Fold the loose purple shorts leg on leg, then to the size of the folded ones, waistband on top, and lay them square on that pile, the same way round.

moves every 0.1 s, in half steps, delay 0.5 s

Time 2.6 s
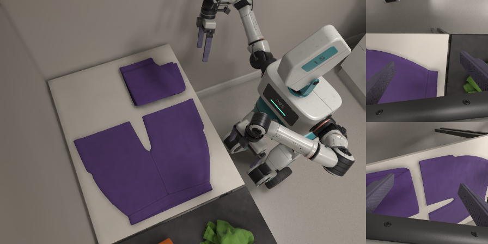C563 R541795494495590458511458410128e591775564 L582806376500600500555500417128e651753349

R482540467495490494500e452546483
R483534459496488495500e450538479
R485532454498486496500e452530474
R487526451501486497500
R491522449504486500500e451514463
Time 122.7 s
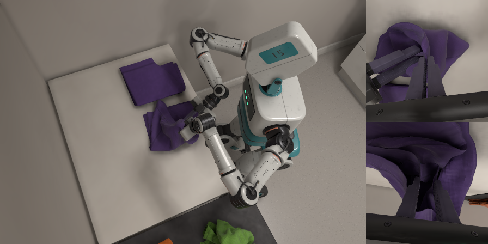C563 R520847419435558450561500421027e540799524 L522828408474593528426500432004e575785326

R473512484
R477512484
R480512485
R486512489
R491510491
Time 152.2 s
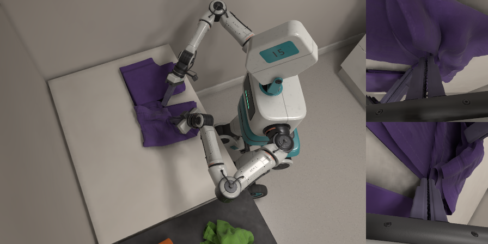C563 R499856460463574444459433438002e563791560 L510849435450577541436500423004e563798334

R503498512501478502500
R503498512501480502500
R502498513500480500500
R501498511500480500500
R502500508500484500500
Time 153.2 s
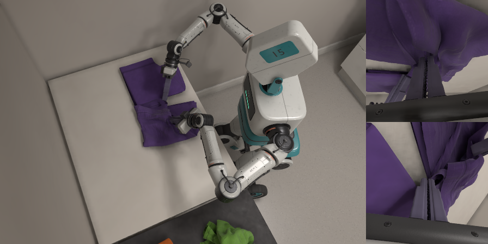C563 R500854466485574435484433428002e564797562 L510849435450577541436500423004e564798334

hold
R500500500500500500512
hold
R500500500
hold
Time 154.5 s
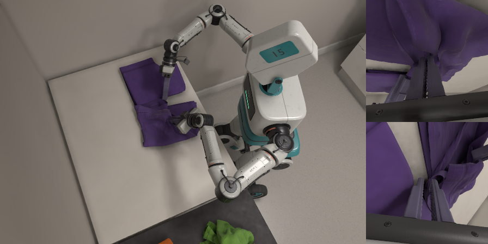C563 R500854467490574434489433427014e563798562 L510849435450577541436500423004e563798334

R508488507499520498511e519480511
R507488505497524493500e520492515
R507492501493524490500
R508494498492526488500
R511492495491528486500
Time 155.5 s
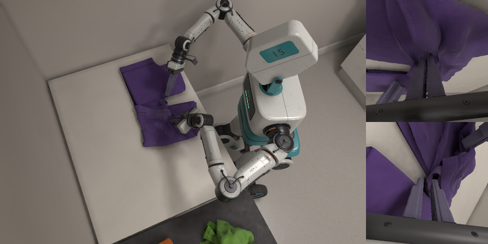C563 R504849469474573436460432438015e572794568 L510849435450577541436500423004e563798334

R512498483492532484500e494480492
R509500482490530485503e490482489
R507500481489528485500e492488493
R505502482489526485500
R503502479489524487500
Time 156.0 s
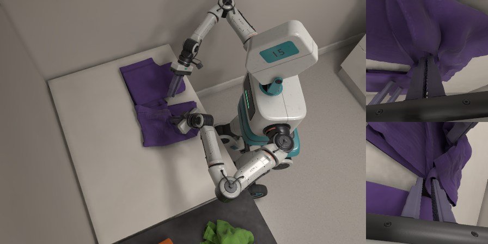C563 R508847466465571439435435461018e574791569 L510849435450577541436500423004e563798334

R502500477490522489500
R500502478490520489500
R499504479490520489500
R499504479490520489500
R497502479491516491500
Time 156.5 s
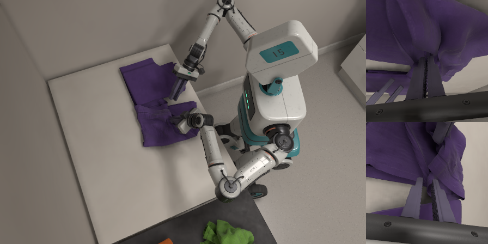C563 R510847462460571442421442484021e571788567 L510849435450577541436500423004e563798334

R498502481492514493500
R497504484495512494500
R498502487496510495500
R499500494
R501500497
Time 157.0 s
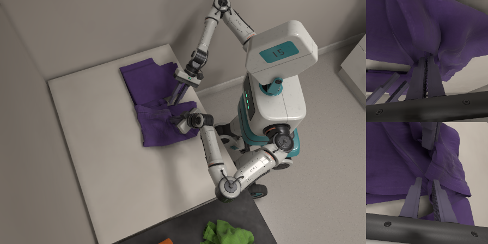C563 R510848455455570444413450507021e565788562 L510849435450577541436500423004e563798334

hold
hold
R496506497
R495510494
R491514491
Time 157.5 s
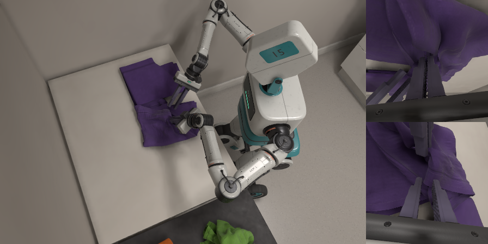C563 R509848452454570445412455516021e562788559 L510849435450577541436500423004e563798334

R489514487
R489516487e485498483
R489516487e485498483
R490514489e488506488
R494512492
hold
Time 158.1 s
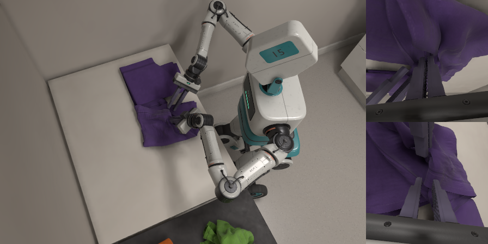C563 R508850450454570445412455516021e561789558 L510849435450577541436500423004e563798334

R499500498
R500500500500500500490
R500500500502500499490
R500500500500500500490
R500500500500500500493
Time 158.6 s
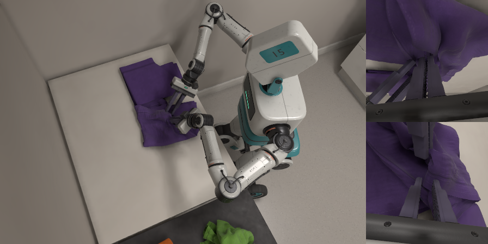C563 R505854447454570445412455516020e557790554 L510849435450577541436500423004e563798334

R500500500500500500495
hold
hold
hold
hold
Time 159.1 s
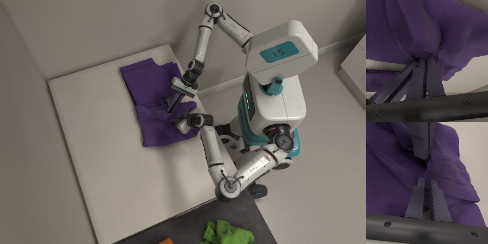C563 R505854447454570445412455516005e557790554 L510849435450577541436500423004e563798334

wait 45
R506490508500500500506
R514480515500500500512
R518474520
R517474521
R510480517502494504500
R504486513506486508500
R502492513508480512500
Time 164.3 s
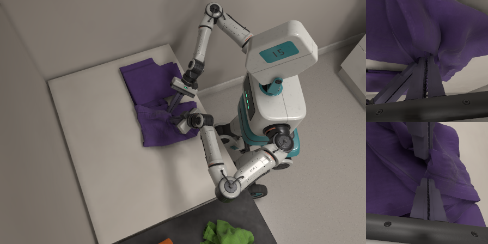C563 R506854448454570445412455516001e558789555 L510849435450577541436500423004e564798334

R501492511509478514503
R501492511509476514500
R500492513510474515504e517492512
R498492514510472517500
R499492512510472517500
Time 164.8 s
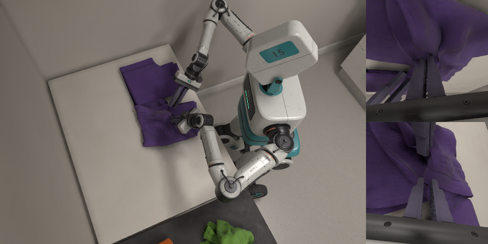C563 R509847453455569444414450508013e564787561 L510849435450577541436500423004e564798334

R499494512510472517500
R499494512511470519500
R499494512511470519503
R497496512511470519500
R497498512511468519500
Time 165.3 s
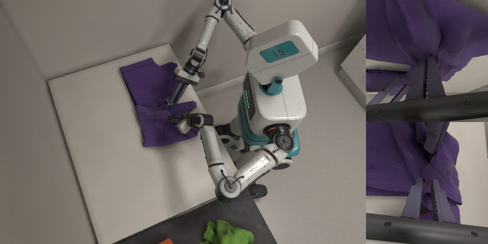C563 R509845456458568440422440486017e568786564 L510849435450576541436500423004e563798334

R497500512511468519500
R496498511511470519500
R496498511510470517500
R495500509510470515503
R495500509507472514500
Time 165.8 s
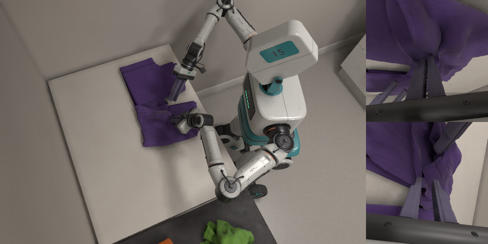C563 R509844460464568436443430457020e571789567 L510849435450577541436500423004e563798334

R495502507503472510500
R491502504498474505500
R488504499496474502500
R486504498496476500500
R485504496496478500500e476510483
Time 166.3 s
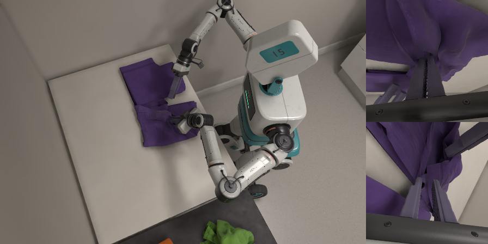C563 R508843462471569433467428439020e572791568 L510849435450577541436500423004e563798334

R485504496496478502503e475508481
R485504496496482502500e474508479
R487504495498484501500
R489504496498486501500
R492502497498490501500
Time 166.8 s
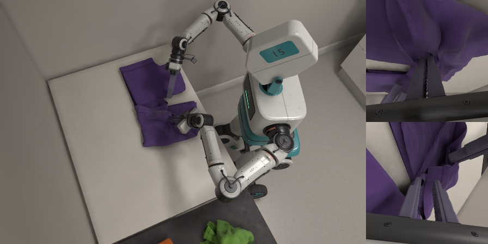C563 R505844463487567426488425435023e566796565 L510849435450577541436500423004e563798334

R496502500498494501500
R498500501
hold
hold
R499504498
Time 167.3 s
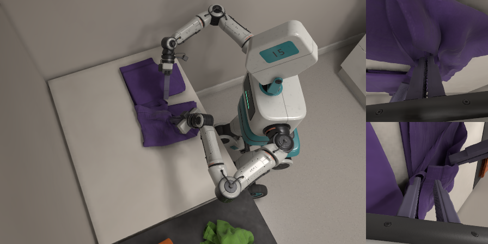C563 R501845462499564424499424436026e561799560 L510849435450577541436500423004e563798334

R499508494
R499514489
R498516487502500499503
R498516487
R499514485
R499514485
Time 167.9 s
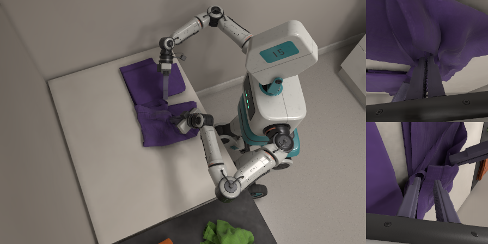C563 R501845462500564423501423436026e560799559 L510849435450577541436500423004e563798334

R500512487
R501510488
R500508491498500501490
R500506496
R499506503500500500482
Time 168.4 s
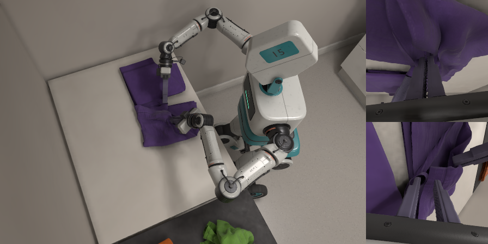C563 R500849458500565424500424435029e558800557 L510849435450577541436500423004e563798334

R500506504
R500506504500500500471
R500506504
R500504504
R500502504
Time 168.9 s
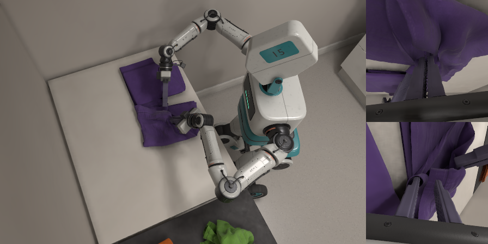C563 R501852456500564423501423436029e557802556 L510849435450577541436500423004e563798334

hold
hold
hold
R502498504500502500500 L500498500
R502494508 L502494499
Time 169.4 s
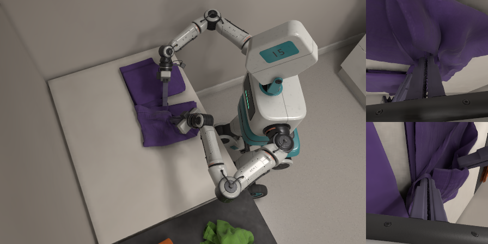C563 R500854457500564423501423436002e558802557 L510849435450577541436500423004e563798334

R501492511500502500500 L503490501
R500492513500502500500 L503490501
R501492517500504500500 L503488501
R503490521500504500500 L505488502
R503492521500504500500 L505486502
R501496521500504500500 L504484500
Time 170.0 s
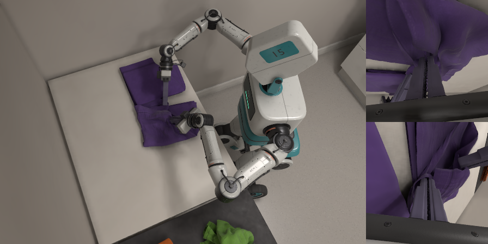C563 R501853458499564423500423436002e559802558 L510848435450577541436500423004e564797334

R504500522500504500500 L503484501
R504500522500504500500 L504486503
R506502522502504499500 L505486502
R506502522502504499500 L504486500
R505504520 L503488501
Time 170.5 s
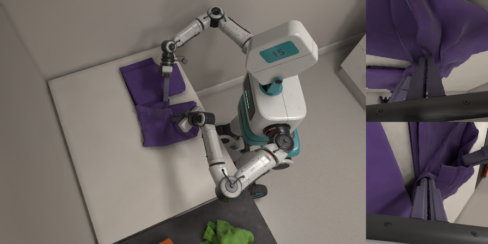C563 R501851463496564423497423436002e563802562 L511845435450577541436500423004e564795334

R504504518500502500500e514498511 L503490501
R502504514e510492506 L503492501
R503504510500502500500e511498508 L503492501
R501502506e507504505
Re504502503
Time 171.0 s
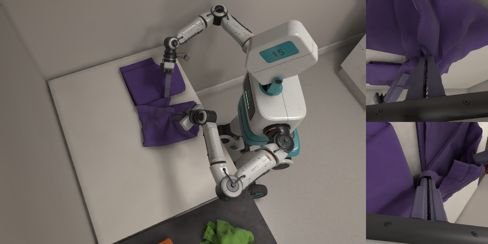C563 R502851469494565424495424436002e567802565 L512841435450577541436500423004e564794335

hold
hold
hold
hold
R499500503
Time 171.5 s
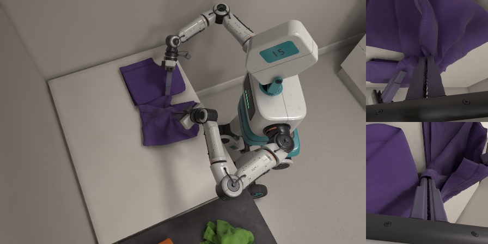C563 R503852472492564424494424436002e569801567 L513839435450577541436500423004e564792335

R499500507
R498502510
R499502512
R499500512
R498500510500500500510
R498500505500500500508
hold
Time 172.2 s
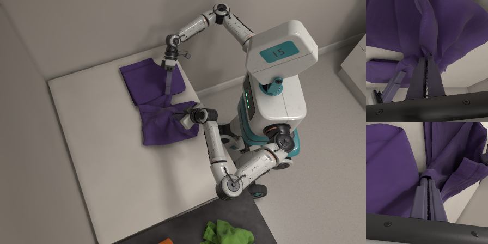C563 R503852473492564424494424436002e570802567 L513839435450577541436500423004e564793335

hold
hold
R500500500500502500497
hold
R500498504500500500506
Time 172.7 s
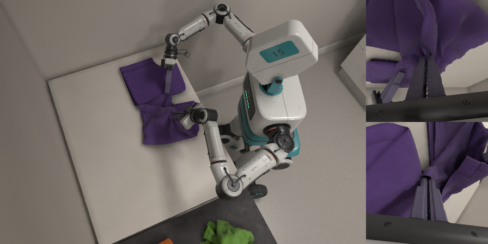C563 R503852475493564424494423436011e570802568 L513839435450577541436500423004e564793335

R500494509500502500500
R502490513 L503500505
R502488514500504500500 L506500513
R501486517500504500500 L506500517
R501484515500504500505 L506502522500502500500
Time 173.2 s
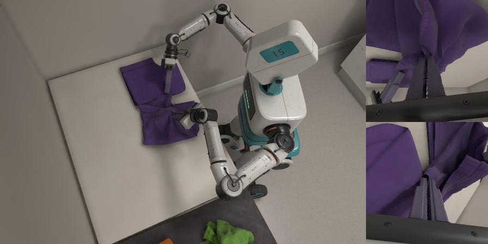C563 R503852475492564424494423436003e571802568 L513839435450577541436500423004e564793335

R497482512502506499500 L507504523
R495482513504508498504 L509506524500502500500
R494482512504508498500 L510508526500504500500
R494482512504508500504 L510510526e489494519
R494482510504508500500e505484502 L508512525
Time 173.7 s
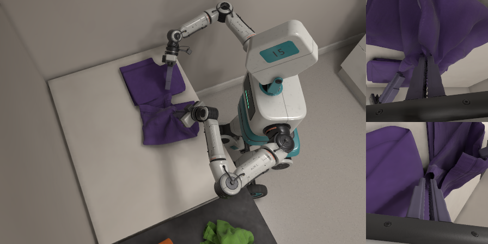C563 R503849479489564424491423436013e574801570 L514839439451577541436500424004e562792338

R495482509504508498504 L509514524
R495482507504508498500 L509518523
R496486506504508500503 L508522521
R496486506504506500500 L506522517500502500500
R496486506504506498500 L507522514
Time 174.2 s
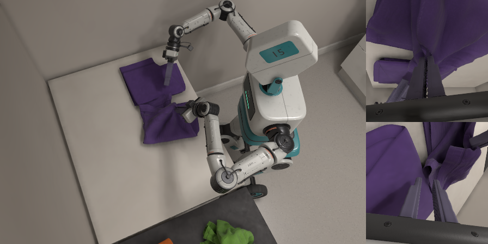C563 R501844483484567428486426434021e576798571 L516842446452577542434500425004e558792343

R497488504 L506518513
R499492503502502499500 L504514509
R500496500 L502508504
L501504502
hold
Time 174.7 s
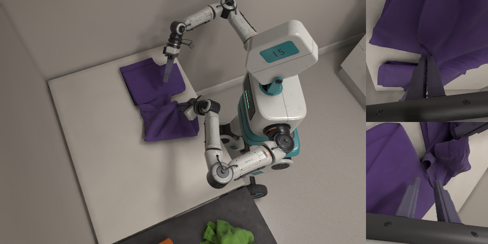C563 R500839485480570432480429433028e577796572 L518847451452577542434500425004e555794348

hold
hold
hold
hold
hold
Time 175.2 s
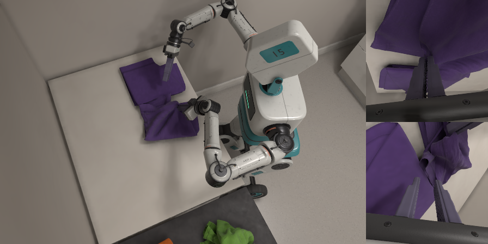C563 R500838485479571432480429432028e577795572 L519850452452577542434500425004e554795349

hold
L497494499
L495488498
L491484495
L491482495
L489480496
L488480494
L491484495
L494488496
L496498495
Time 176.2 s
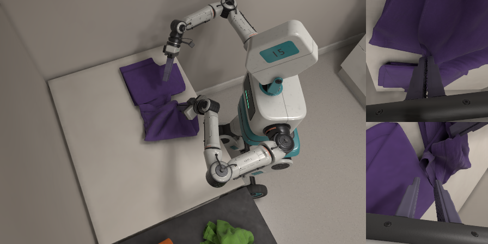C563 R500838485479571432480429432028e577795572 L517846452452577542434500425004e555794348

L498508492
L502514490
L502518490
L503520488
L504522485
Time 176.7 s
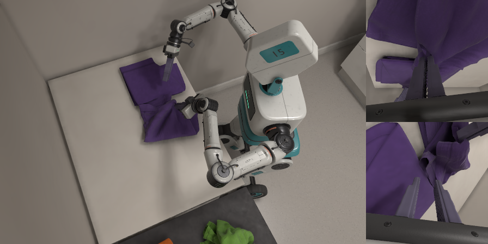C563 R500838485479571432480429432028e577795572 L515843450452577542434500425004e556792347

L505522487
L506522488
L506522488
L506520488
L504516489
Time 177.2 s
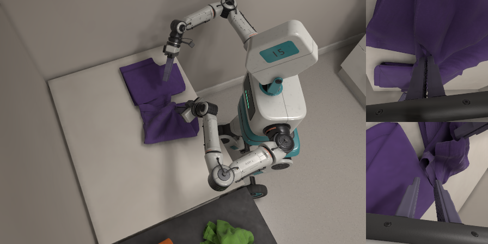C563 R500838485479571432480429432028e577795572 L516847447452577542434500425004e557794345

L503510492
L503506496
hold
hold
hold
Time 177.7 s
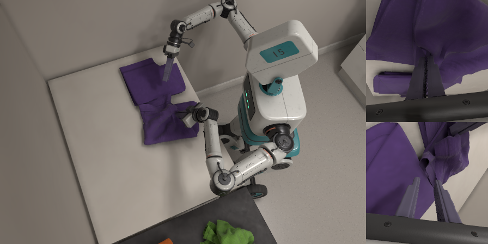C563 R500838485479571432480429432028e577795572 L517853444452577543434500425004e559798341

L500500500500500500513
hold
hold
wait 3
L500498500500500500493
L505484491
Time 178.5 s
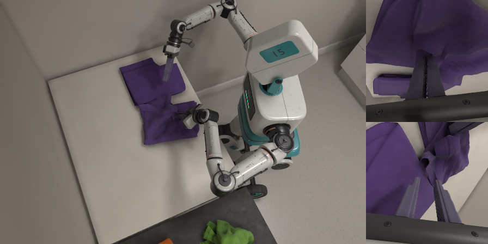C563 R500838485479571432480429432028e577795572 L517854444452577543434500425008e559799340

L509468482500500500508
L513458476502498499500
L516456473501496497521
L515460471503490492500
L514468469504484485505
L510470464507480481500
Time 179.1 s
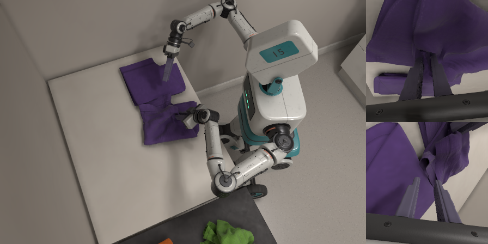C563 R500838485479571432480429432028e577795572 L518852442452577543434500425011e560798339

L505472460506476480506
L504472458506476480500
L502472457508474479506
L495474453507474477500
L493478452507474477506
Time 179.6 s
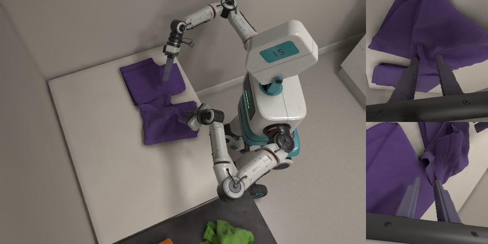C563 R500838485479571432480429432028e577795572 L522840433455580540443509418035e566792332

L488480452507474477500
L483482455508474479506e516492488
L479486457508476479500e512494492
L475488457506476480505e506498495
L472490460507478481500e502498499
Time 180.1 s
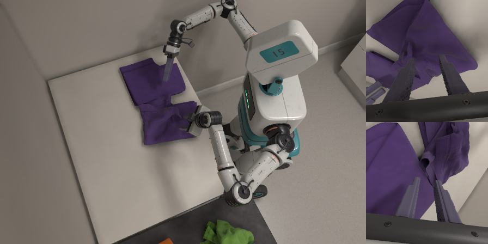C563 R500838485479571432480429432028e577795572 L522833422462585536465523409053e571789328

L470494465505478482504
L470496470506480484500
L472498474505482487500
L474500477503486488500
L478500482502490490500
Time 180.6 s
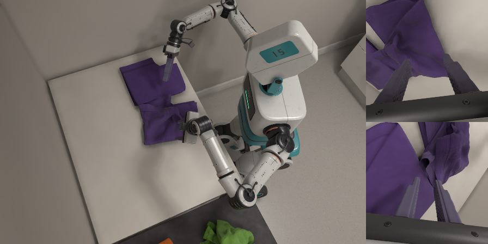C563 R500838485479571432480429432028e577795572 L516829409473590534496534406064e575788325

L486500489502494495500
L496500495500496500503
hold
L500500500500500500500
hold
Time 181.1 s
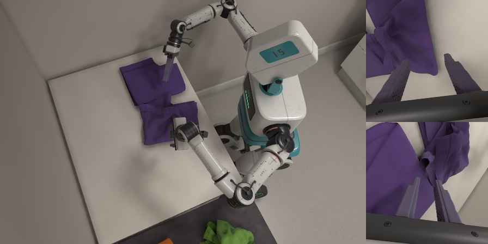C563 R500838485479571432480429432028e577795572 L509828402479592534514537408068e573788327

L501500502500500500503
hold
L498500501
hold
hold
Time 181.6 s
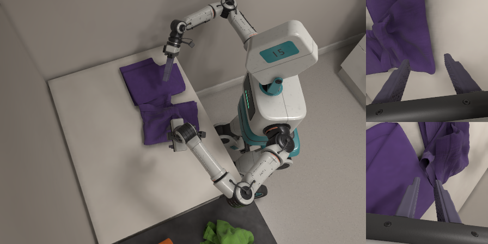C563 R500838485479571432480429432028e577795572 L508828401480592534516538409071e572788327

hold
R508502494500504500504
R519506484500510500507
R527508478500512500500
R529510473500514500508
R531512467500516500500
